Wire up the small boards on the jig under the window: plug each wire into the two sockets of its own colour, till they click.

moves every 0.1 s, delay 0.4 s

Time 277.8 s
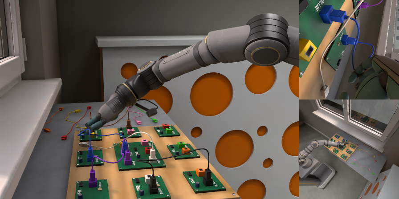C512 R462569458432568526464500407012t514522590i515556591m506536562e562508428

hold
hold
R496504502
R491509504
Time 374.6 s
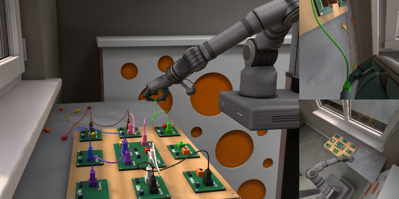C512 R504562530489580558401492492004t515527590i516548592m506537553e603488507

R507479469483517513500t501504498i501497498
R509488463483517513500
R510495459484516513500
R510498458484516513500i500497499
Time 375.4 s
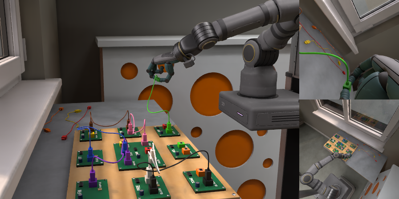C512 R507545517481593533410470532004t515527590i516548591m506537553e615487509

R510501457483516513500
R511501457483516513500
R511500457483516513500
R511500457483516513500
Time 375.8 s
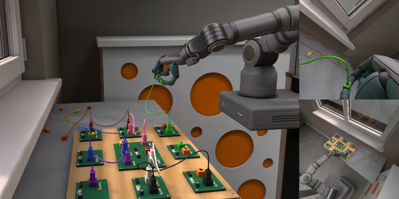C512 R510545503473594520421466552004t515527590i515548592m506537553e619495505

R510500457483516513500
R510501458483516513500
R510503457483516513500
R510506458483517513500
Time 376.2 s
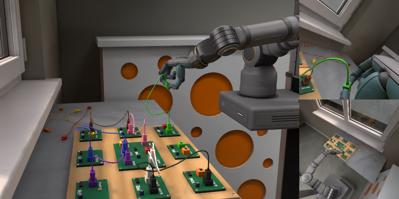C512 R513545490462592509436467570004t515527590i515548592m506537553e620503502

R510510458483516513500
R510515460483516513500
R510522463483516513500
R509530467483516512500
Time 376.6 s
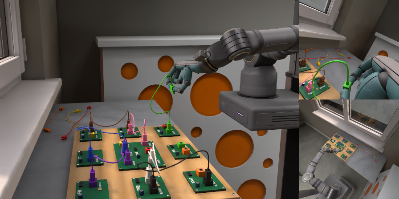C512 R516545476451587501454473584004t515527590i515548592m506537553e619510499

R507540472485514510500
R505548478489511508500
R503548485493507505500
R502543492
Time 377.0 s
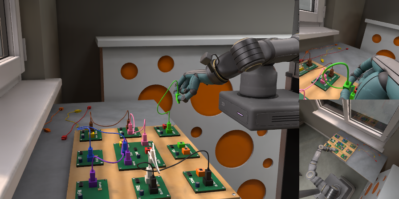C512 R519549464439579496472483595004t515527590i515548592m506537553e614517496

R500533497498501501500
R500524499
R499515500
hold
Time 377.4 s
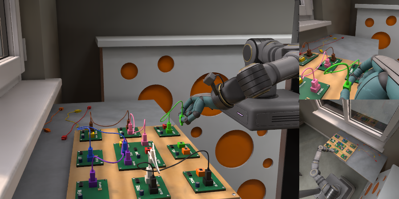C512 R520563457431573495485492599004t515527590i515548592m506537553e608525495

hold
R500500501
Re502504501
hold
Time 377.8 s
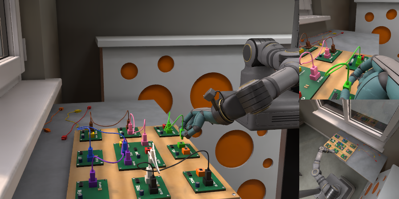C512 R520570456431572494485494599004t515527590i515548592m506537553e606529495

hold
hold
hold
Rt500504498m500500501
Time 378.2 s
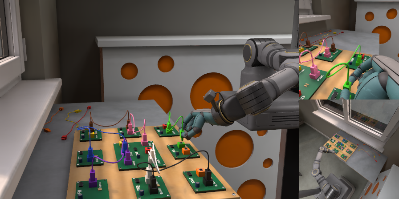C512 R521571456431572494485494599004t515527590i515548592m506537553e606530495

hold
R499500501501499500500
R498501500502498500500
R498502500503496499500
R497503500504495499500
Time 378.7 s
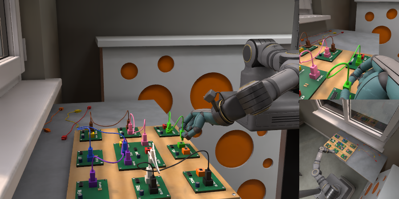C512 R521571456431572494485494599004t515527590i515548592m506537553e607531495

R498503500504495499500
R498503500
R499503500
R499503500
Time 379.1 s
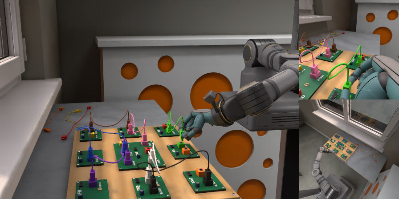C512 R520571456431572494483492598004t515527590i515548592m506537554e607531495

hold
hold
hold
R499501501i501495498
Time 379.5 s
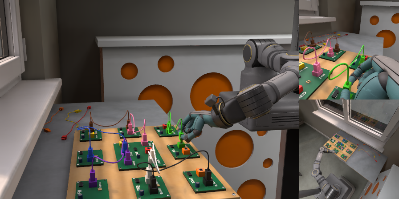C512 R520572456432573494479489597004t515527590i515548592m506537554e607532495

Rt500508497i501493496
R499502501501499500500i502492495
R499503501503497500500t501510496i502491495m500500499
R499505502504496500500t501512494i502489494
R499505502504495500500t501514493i502487492
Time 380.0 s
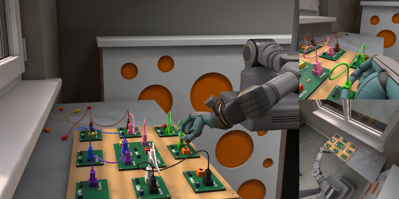C512 R520573456432573494479489597004t515527590i515548592m506537554e607532495

R499506502504495500500t501516492i501486491
R499507502504496500500t501518491i501485490
R499509502t502520489i503483488
R499510502
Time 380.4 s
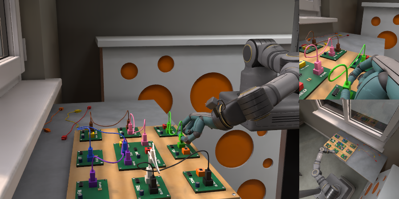C512 R520573456432573494477487596003t515527590i517548591m506538553e607532495

R498510502
R499508501t500520488
R499508501
R499509501
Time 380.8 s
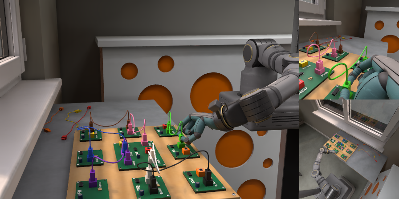C512 R520573456432573494473483595003t516527590i516548591m506537553e609533495

R498510501
R498510501
R498510501
hold
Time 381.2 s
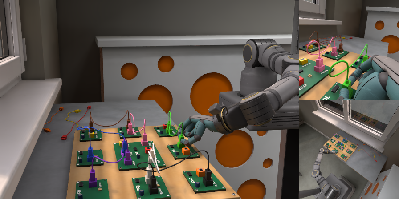C512 R520575456432573494473482595003t517527590i515548591m506537553e609534495

hold
R499504501t500514493i503486492
R499499500500500500500t500505498i501494498
R499497500t500499500i500500501
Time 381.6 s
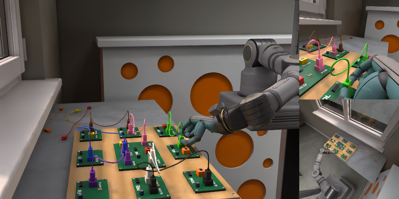C512 R520575456432573494473482595003t517527590i515549591m506537553e608534495

Rt500498500i500501500
Rt500497500i500502500
R500498500t500497500i500502499
R502495501t500499500
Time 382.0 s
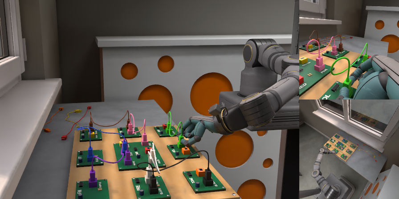C512 R520575456432573494473483595003t518527589i515549591m506537553e609534495

R506490501i500501499
R510483502
R514478502
R514477502
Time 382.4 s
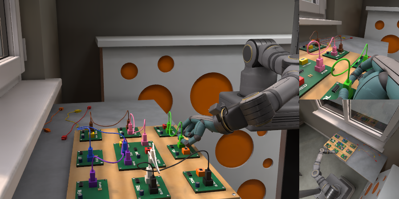C512 R520575455432573494473482595007t518525589i515551592m506537553e609534495

R513479502t499500501i500501501m500499504
R509485502t498500501m500499506
R505491502t497500501m500499507
Rm500500505
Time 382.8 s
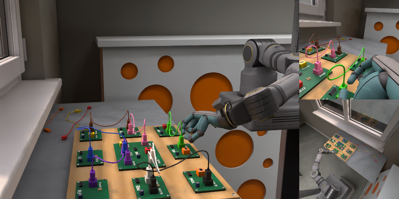C512 R523571456432573494473483595007t518525589i515552591m506537553e612532495

Rm499500504
hold
hold
R499491501t499497500i499504500
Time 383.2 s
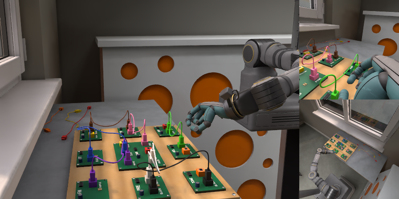C512 R526566456432573494473482595007t516525590i515553592m506536558e616529496

R499481501
R499464501501499499500t500498500
R497451502503498497500
R490447512507495494500e502474501
R480452526510493491500
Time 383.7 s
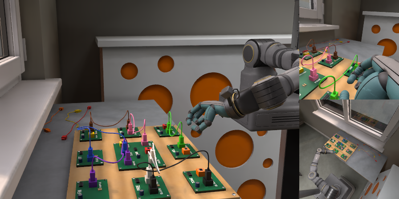C512 R526565456432573494473482595008t514524591i515554592m505536562e616529496

R468467542513491488500
R460481553515490486500
R454491560516489485500
R452496563516488485500
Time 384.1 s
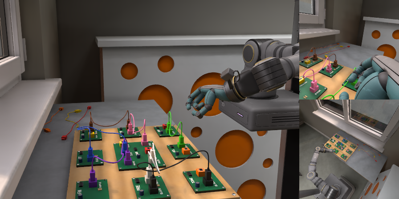C512 R526553456433574494471481594012t514522590i514557592m505536562e616523496

R452498564516488485500
R452499563516488486500
R452500563516488486500
R452500563516488486500
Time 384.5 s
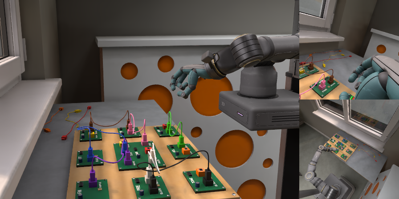C512 R516545470444583500459473587012t514522590i514557592m505536562e616515497

R452499563516488485500
R453499563517489485500
R452499563517489485500
R452500563516488486500
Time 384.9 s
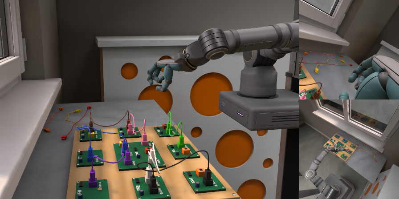C512 R502545489457590508444467576012t514522590i514557592m505536562e611507498

R452499563516488486500
R452500563516488486500
R452499563516488485500
R452500563516488485500
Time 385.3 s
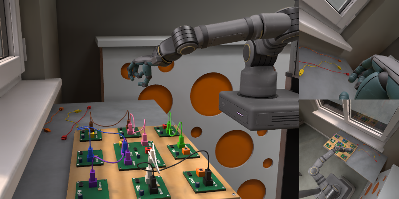C512 R488545508470593520430465562012t514522590i514557592m505536562e598500499

R452499563516488485500
R453500563516488486500
R453500563516488486500
R453500563516488486500
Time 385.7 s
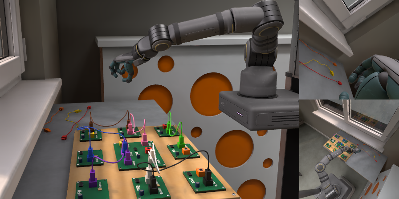C512 R474545527481593533418467547012t514522590i514557592m505536562e583496504

R453500563516488485500
R453501563516488485500
R454506562516488486500
R457515558515489486500
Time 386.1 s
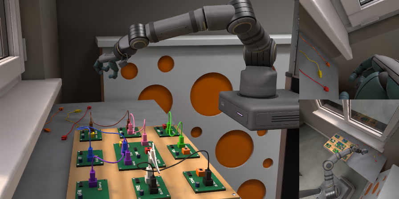C512 R460545545491588546409474531012t514522590i514557592m505536562e566495514

R468534545514489487500
R479553529513490488500
R490566514510492491500
R496568505507494494500
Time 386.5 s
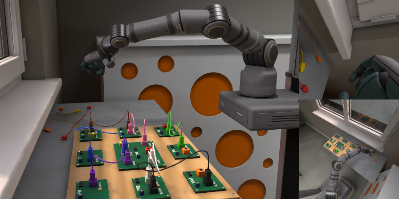C512 R446545564498580560402485516012t514522590i514557592m505536562e550499528

R499559502504497497500
R500548501
R500535500
R501525500
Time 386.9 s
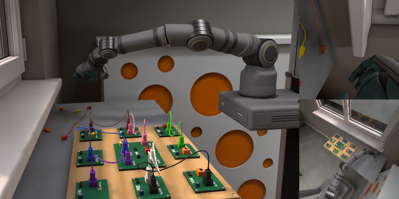C512 R438557576501571571400497504012t514522590i514557592m505536562e541511538

R501515500
hold
hold
hold
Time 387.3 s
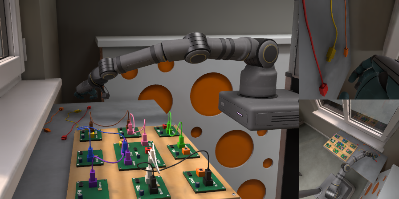C512 R437573576501568573400500502012t514522590i514557592m505536562e539521539

hold
hold
hold
hold
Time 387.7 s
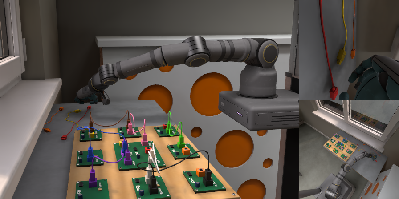C512 R437577576501568573400499502012t514522590i514557592m505536562e539523539

R500499500
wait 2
R500504505
R501508509500500499500
R501512512
R501513512
R501512511
R501510509
R500508508
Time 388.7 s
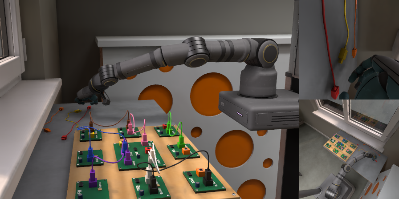C512 R438578578501568573400500502012t514522590i514557592m505536562e539523540

R500507506
R500505504500499500500
hold
hold
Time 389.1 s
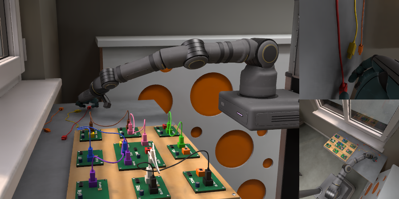C512 R438582581502568573400500502012t514522590i514557592m505536562e538525541

hold
hold
Rt501505500i501495500
hold
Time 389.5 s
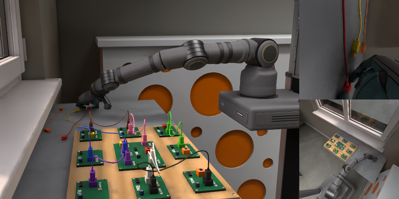C512 R438583582501568573400500501012t514523590i514557592m505536562e538526542

Ri501495500
Ri500495500
Ri500495500
Ri501495500
Rt500502501i501494500
Rt500499500i501498499
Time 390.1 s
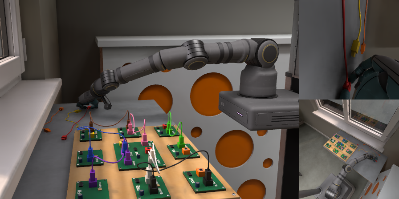C512 R438583582501568573400500501006t515527590i515554592m505536562e538526542

Rt500503498i501495497m500500498
Rt501507496i502492495m501500497
Rt501508496
Rt501509496i501491496m500500497
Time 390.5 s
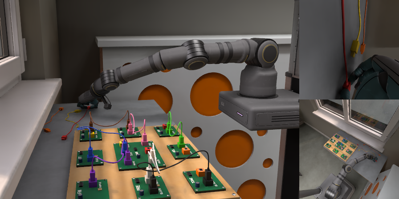C512 R438583582501568573400500501003t515527591i515550592m505536562e538526542

Rm500500497
hold
Rm500500497
hold
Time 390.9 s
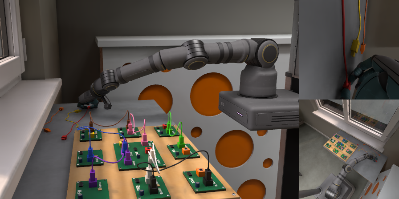C512 R438583582501568573400500501002t515528590i516549591m505536560e538526542

R500499501
R500495501m500501498
R500489501
R500482501t501506498i501494497
R501478501t501503499i501496498m500501499
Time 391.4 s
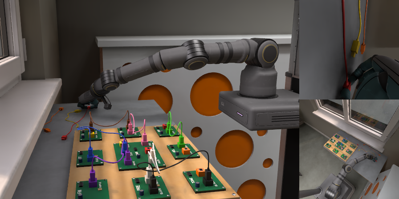C512 R438583582501568573400500501002t515528590i515549592m505536555e538526542

R500478500
R501483501
hold
R500495501
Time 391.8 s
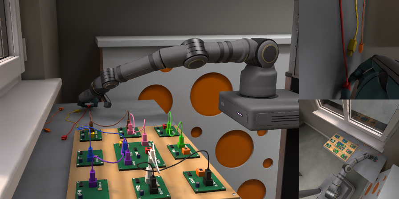C512 R438581582501568573400500501003t515528590i515549592m505537554e538524541

hold
hold
hold
hold
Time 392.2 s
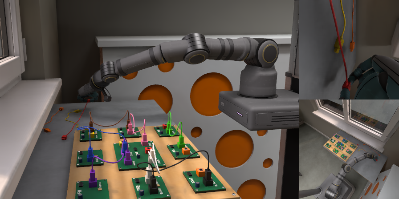C512 R438576582501568573400500501003t515528590i515549592m505538553e539520540

R500491500e501498497
R500480500499501501500
R500462500497503503500
R501449500494505505500
R501439500490508508500
R504439498487511511500
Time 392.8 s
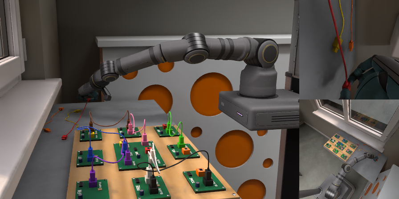C512 R438575582501568573400500501003t515528590i515549592m505538553e539520541

R511447490484513513500
R521458479483514515500
R531473469482515515500
R537485462483515515500t500504498
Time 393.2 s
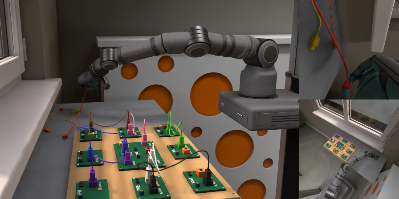C512 R438563582501571570400496505003t515528590i515549592m505538553e540513540

R541494460483515515500t500505498i500495498
R542497459483515515500t501506497i501494497
R542498458482515515500t501507497i502493497
R542499458482515514500t501508496i502492496
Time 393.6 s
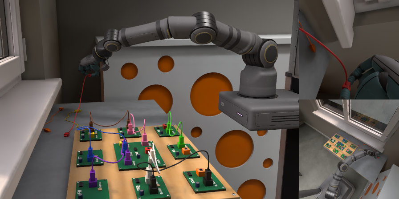C512 R442549577498582557403484520003t515528590i515549592m505538553e546502534

R542500458482515514500t501509496i501491495
R542500458482515514500
R542499458483516515500t501510495
R542499458483516515500
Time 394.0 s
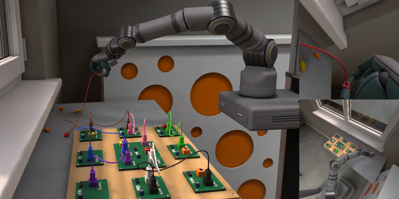C512 R454547564492590542411475538003t515528590i516549592m505538553e558495522

R542499458483515515500
R542500458482515514500
R541500457482515514500e551512478
R541501457482515514500e551515481
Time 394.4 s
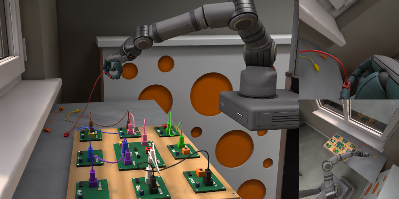C512 R466547550483595526423471556003t515528590i515549592m505538553e572492512

R541502457483515515500
R541503457483515515500
R540504457483515515500
R540506456482515515500
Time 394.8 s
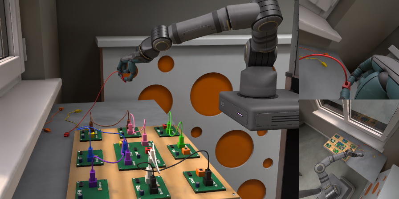C512 R479547537471595512437472573003t515528590i515549592m505538553e587493505

R539507456482515515500t501509496i502492496
R539509455482515515500t500508497i501493497
R538513456483514514500t500507497i501494497
R537520456483514514500t501506497
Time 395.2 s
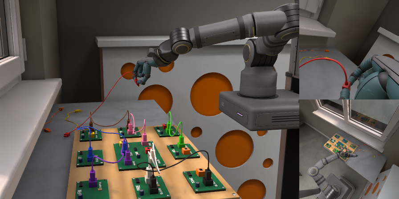C512 R491548523457591501454477586003t515528590i515549592m505538553e602500500

R533532461486511511500t501505498i501495498
R528542467489509509500
R519546477
R511542487
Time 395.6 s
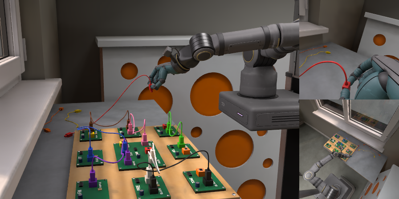C512 R502550509443582493471488595003t515528590i515549592m505538553e616508499

R505534494
R502525498
R500516500
hold
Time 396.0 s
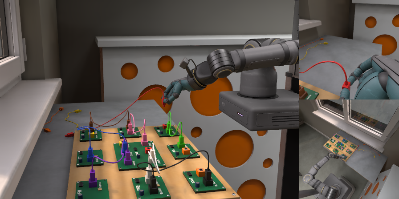C512 R511560498433574489481498598003t515528590i515549592m505538553e624519499

hold
hold
hold
hold
